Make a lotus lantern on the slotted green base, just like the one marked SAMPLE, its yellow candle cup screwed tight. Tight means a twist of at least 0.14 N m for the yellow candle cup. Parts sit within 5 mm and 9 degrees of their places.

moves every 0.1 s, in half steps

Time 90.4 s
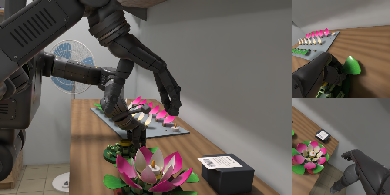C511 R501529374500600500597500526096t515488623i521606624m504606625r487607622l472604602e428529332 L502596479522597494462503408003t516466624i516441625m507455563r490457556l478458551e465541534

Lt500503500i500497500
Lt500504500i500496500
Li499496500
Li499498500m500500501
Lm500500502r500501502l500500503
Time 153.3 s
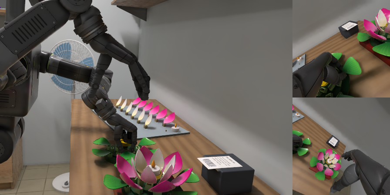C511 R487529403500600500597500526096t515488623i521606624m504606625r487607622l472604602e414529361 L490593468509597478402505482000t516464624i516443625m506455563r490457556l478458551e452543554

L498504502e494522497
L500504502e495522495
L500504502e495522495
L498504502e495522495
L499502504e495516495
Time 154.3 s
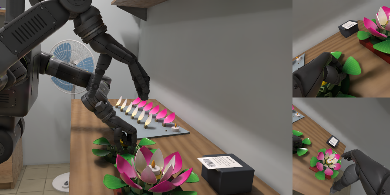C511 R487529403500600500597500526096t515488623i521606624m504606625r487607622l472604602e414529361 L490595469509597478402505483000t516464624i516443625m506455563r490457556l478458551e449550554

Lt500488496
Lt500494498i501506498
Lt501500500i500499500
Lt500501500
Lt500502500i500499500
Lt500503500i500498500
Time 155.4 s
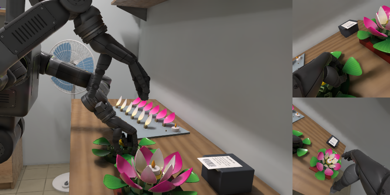C511 R487529403500600500597500526096t515488623i521606624m504606625r487607622l472604602e414529361 L490596469509597478402505483012t516472624i515434625m506456568r490459560l478460555e449550554

L499492504m500501505r500501505l501502503
L497484506l501501504
L497478504m500500502l500500502
L498478502m500500502r500500501
L488482498
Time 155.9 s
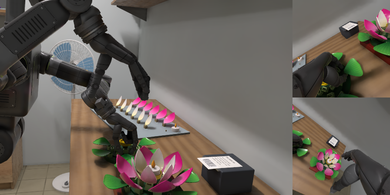C511 R487529403500600500597500526096t515488623i521606624m504606625r487607622l472604602e414529361 L490592469509597478402505483011t515472624i515434625m506457573r490460565l479461559e450549555

L471490490
L469500489
L482510497
L495512505
L499512506
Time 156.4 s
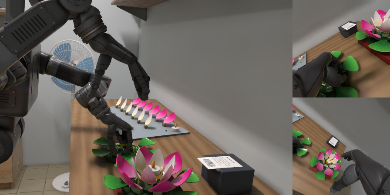C511 R487529403500600500597500526096t515488623i521606624m504606625r487607622l472604602e414529361 L485593468509597478402506483011t515471624i515434625m506457574r490460566l479462559e449550554

L499508504
hold
hold
L500490502e505488495
L499476504t500503500i499497500
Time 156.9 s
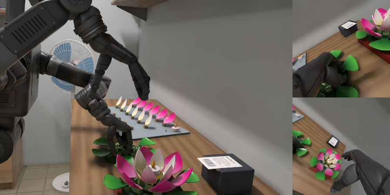C511 R487529403500600500597500526096t515488623i521606624m504606625r487607622l472604602e414529361 L485594468509597478402505482011t515471624i515434625m506457574r490460566l479462559e450550554

L496448514500504500500
L491428533500508500500i500498500
L484430570500514500500e499464577
L477448606500518502500e483470615
L471466629500520502500e464482640
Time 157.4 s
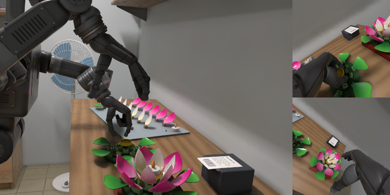C511 R487529403500600500597500526096t515488623i521606624m504606625r487607622l472604602e414529361 L482579481507597478401505491015t515474624i515432625m506457574r490460566l479461559e449543570

L468482635500522502500e442490647
L467492633500526502500e422492646
L467496633500528502500e405488642
L466500635500528502500e388484633
L468500635500528502500e373476623
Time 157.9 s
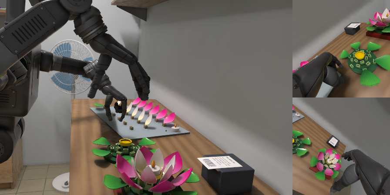C511 R487529403500600500597500526096t515488623i521606624m504606625r487607622l472604602e414529361 L474577516501597477401504514015t515474624i515432625m506457574r490460566l479461559e428540608

L468498635498530502500
L468496635498530502500
L468498635500530502500
L469498633500532502500
L469498633500532502500
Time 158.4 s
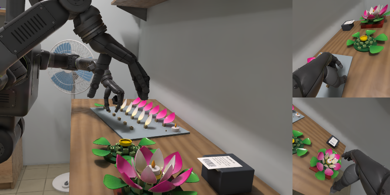C511 R487529403500600500597500526096t515488623i521606624m504606625r487607622l472604602e414529361 L466577550493597477408503540015t515474624i515432625m506457574r490460566l479461559e393533629

L469498633500532502500
L469500631500532502500
L469500631500532502500
L469500631500532502500
L469498631502532502500
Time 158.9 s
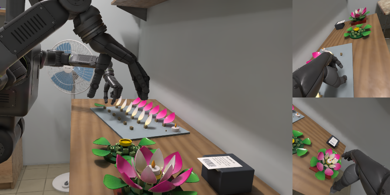C511 R487529403500600500597500526096t515488623i521606624m504606625r487607622l472604602e414529361 L458576585486597479422503563015t515474624i515432625m506457574r490460566l479461559e373530632

L469500629502530502500
L469500631502530502500e502494500
L469502631502528502500e514498500
L469502631502526502500e524502499
L469514629501524504500e538506500
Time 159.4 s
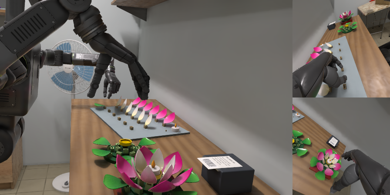C511 R487529403500600500597500526096t515488623i521606624m504606625r487607622l472604602e414529361 L450576619481597483440502580015t515474624i515432625m506457574r490460566l479461559e373529632

L472524625502524502500
L477544604502522502500
L480558580504518503500
L490554543503512505500
L496536516
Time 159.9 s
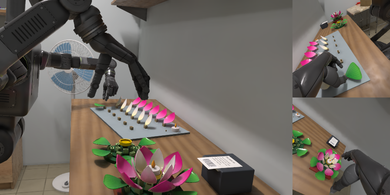C511 R487529403500600500597500526096t515488623i521606624m504606625r487607622l472604602e414529361 L444587644478597486453502588015t515474624i515432625m506457574r490460566l479461559e385533630

L500518500
hold
hold
hold
hold
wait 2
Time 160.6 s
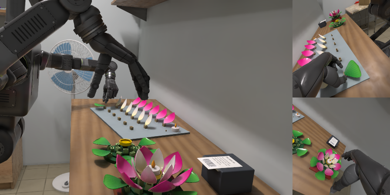C511 R487529403500600500597500526096t515488623i521606624m504606625r487607622l472604602e414529361 L444589644477596488454500589015t515474624i515432625m506457574r490460566l479461559e386534630

L502498500
hold
hold
hold
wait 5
L504512499
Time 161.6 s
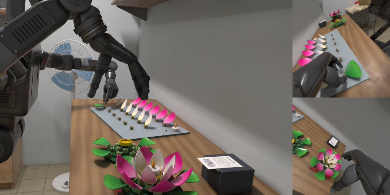C511 R487529403500600500597500526096t515488623i521606624m504606625r487607622l472604602e414529361 L444589644477597488454500589015t515474624i515432625m506457574r490460566l479461559e386534630

L507524497500502498500
L503530496
L496528497
L492524497
L493518495
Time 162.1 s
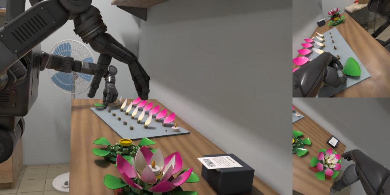C511 R487529403500600500597500526096t515488623i521606624m504606625r487607622l472604602e414529361 L444597643477597488455501589015t515474624i515432625m506457574r490460566l479461559e386537630

L496508497
hold
hold
Lt500498500i499502500
Lt501495500i500504500
Lt500496500i500504500
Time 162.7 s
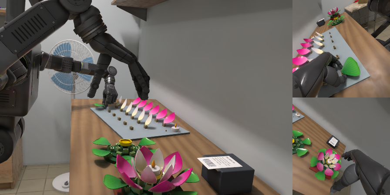C511 R487529403500600500597500526096t515488623i521606624m504606625r487607622l472604602e414529361 L444597643478597488455501589011t515472624i515434625m506457574r490460566l479461559e386537630

Lt500496500i500505500
Lt500497500i500505500
Lt500497500i500505500
Lt500502500
Lt500496499i501505498m500500499l500499500
Lt501491498i502509497m500500497r500500498l501499498
Lt501487496i502512495r500500497
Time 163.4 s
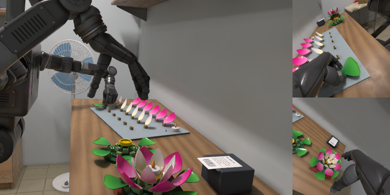C511 R487529403500600500597500526096t515488623i521606624m504606625r487607622l472604602e414529361 L444597643478597488455501589006t515470624i516440625m507457573r490460565l479461559e386537630

Li502512496m500500497l501500497
Lm500500497r500500497
L500496500i502512496m500500497r500500497l500500498
L502494500m500500497l500500498
L502492500m500500497r500500497l500500498
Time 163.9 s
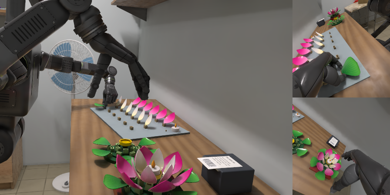C511 R487529403500600500597500526096t515488623i521606624m504606625r487607622l472604602e414529361 L444597643477597488455500589005t515468624i516440625m507456569r491460561l479461555e386537630

L504492501
Lm500500497r499499497l500499498
L502496502t500492498i501509497m500500497
L502500502
Lt500491498i501508498m500499498r500499499l500499499
